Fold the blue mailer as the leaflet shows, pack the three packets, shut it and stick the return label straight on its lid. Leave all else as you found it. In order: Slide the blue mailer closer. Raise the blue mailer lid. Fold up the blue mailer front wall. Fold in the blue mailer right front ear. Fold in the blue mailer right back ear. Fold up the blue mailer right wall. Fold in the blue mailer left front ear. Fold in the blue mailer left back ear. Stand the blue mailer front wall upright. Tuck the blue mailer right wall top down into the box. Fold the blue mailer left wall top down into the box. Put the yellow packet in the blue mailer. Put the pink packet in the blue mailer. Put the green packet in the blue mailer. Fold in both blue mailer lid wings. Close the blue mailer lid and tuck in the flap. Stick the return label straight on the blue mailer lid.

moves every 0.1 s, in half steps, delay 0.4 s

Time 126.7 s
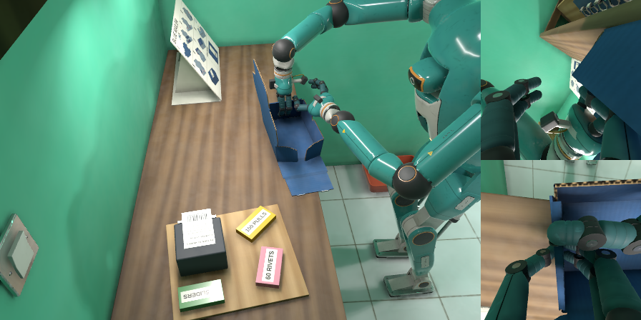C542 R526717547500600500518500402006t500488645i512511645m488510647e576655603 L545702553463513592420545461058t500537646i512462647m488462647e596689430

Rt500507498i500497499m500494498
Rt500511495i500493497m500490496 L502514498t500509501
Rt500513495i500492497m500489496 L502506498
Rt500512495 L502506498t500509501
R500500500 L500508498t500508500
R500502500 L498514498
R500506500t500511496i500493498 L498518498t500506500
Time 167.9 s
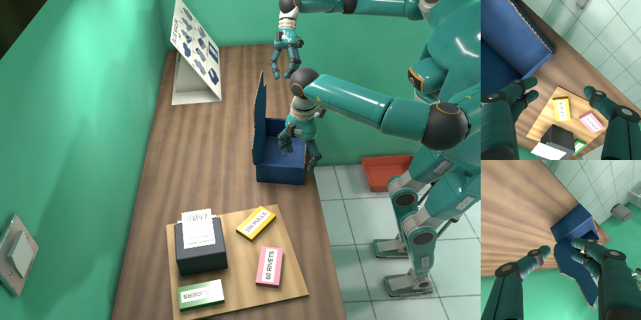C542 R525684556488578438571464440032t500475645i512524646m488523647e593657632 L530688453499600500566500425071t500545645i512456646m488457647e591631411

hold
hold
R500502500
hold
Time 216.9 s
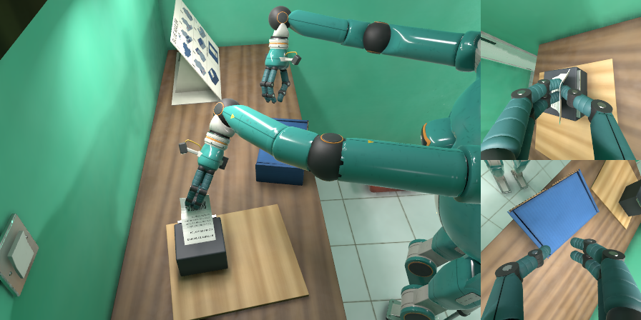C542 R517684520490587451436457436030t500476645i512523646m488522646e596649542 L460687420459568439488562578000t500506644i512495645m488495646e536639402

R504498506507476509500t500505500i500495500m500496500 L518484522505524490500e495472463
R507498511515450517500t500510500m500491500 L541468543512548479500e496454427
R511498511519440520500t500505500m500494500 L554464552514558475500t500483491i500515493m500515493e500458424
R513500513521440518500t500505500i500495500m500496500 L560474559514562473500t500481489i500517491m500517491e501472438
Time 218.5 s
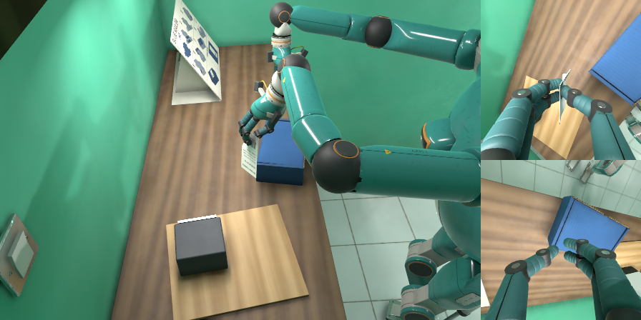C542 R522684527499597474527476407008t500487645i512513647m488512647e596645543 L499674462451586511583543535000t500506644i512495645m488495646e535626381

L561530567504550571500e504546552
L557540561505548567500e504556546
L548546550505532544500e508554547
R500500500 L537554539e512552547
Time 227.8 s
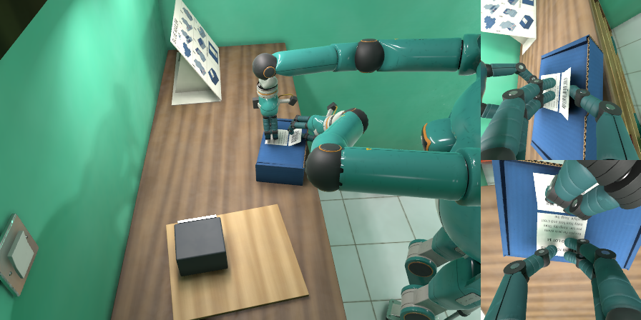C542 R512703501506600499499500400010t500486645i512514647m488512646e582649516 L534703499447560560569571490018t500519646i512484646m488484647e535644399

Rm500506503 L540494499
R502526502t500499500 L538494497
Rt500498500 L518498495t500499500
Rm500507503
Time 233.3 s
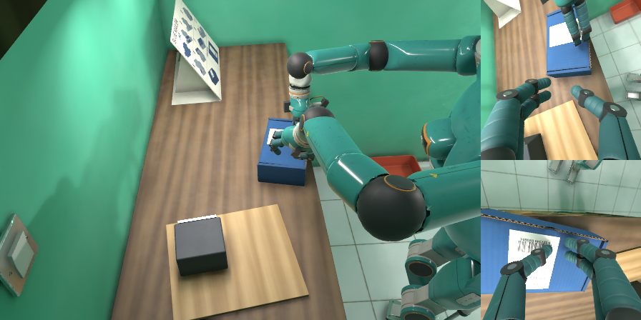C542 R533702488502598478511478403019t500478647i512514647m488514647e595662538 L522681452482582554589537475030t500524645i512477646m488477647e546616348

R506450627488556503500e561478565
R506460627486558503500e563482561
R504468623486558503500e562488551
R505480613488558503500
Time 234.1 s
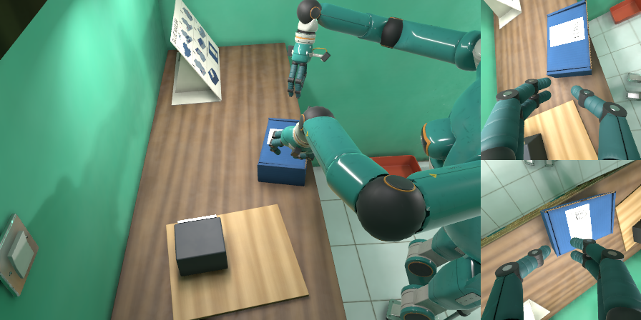C542 R534680527483593467460463416030t500475645i512522647m488523647e613653558 L521681452482582554589537475030t500524645i512477646m488477647e546616348

R500502498
hold
hold
hold
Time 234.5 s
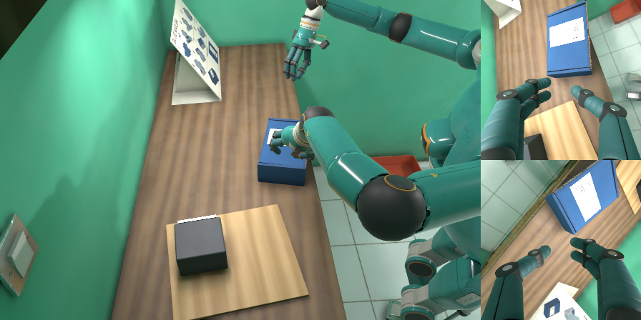C542 R534677541472590468441457432030t500476645i512522647m488523647e620653563 L521680452482582555589537475030t500524645i512477646m488477647e546616348

hold
hold
hold
hold
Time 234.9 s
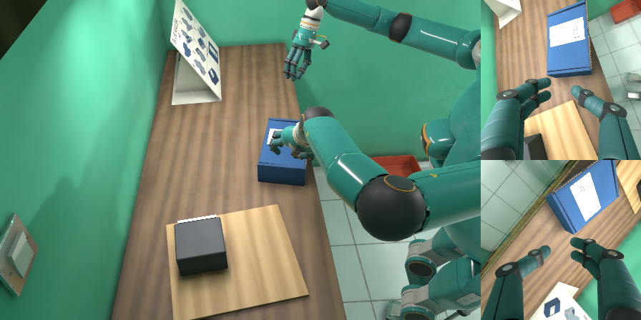C542 R534677541472590468440457432030t500476645i512522647m488523647e620653563 L521680452482582555589537475030t500524645i512477646m488477647e546616348

hold
hold
hold
hold
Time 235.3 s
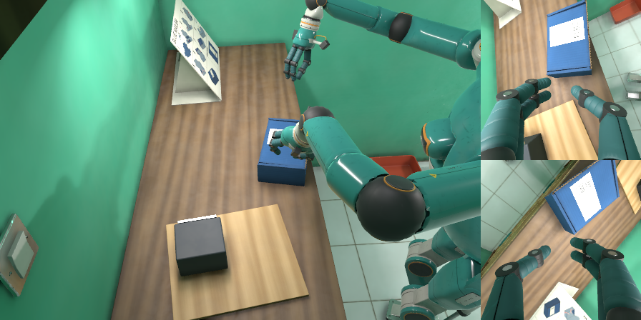C542 R534677541472591468440457432030t500476645i512522647m488523647e620653563 L521681452482582555589537475030t500524645i512477646m488477647e546616348

hold
hold
hold
hold
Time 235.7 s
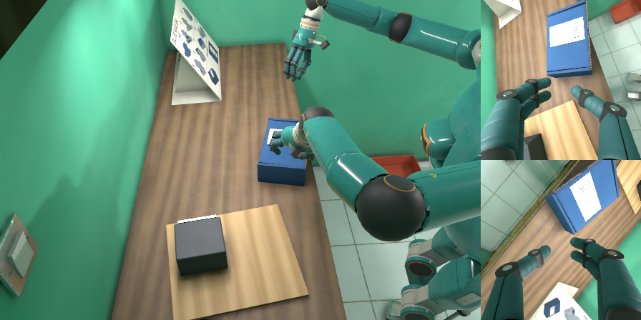C542 R534677541472591468440457432030t500476645i512522647m488523647e620653563 L521681452482582555589537475030t500524645i512477646m488477647e546616348

done
